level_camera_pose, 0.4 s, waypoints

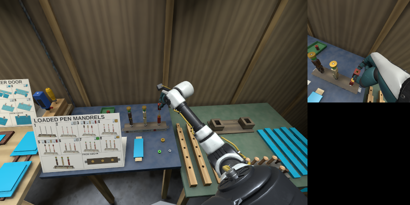R 36 544 592, -37 93 -3, -8 0 100, 5, tips 15 33 124, 15 61 125, 7 45 63, -10 43 56, -22 42 51. Base. Head -33 41. Camera 1557, 0 66 75, 100 0 0
R509636398463593497492500600005t500500500i500500500m500500500r500500500l500500500 B500500500 E500500

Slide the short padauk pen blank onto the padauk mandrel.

R509638398463593497492500600000t502516495i502485495l501499500
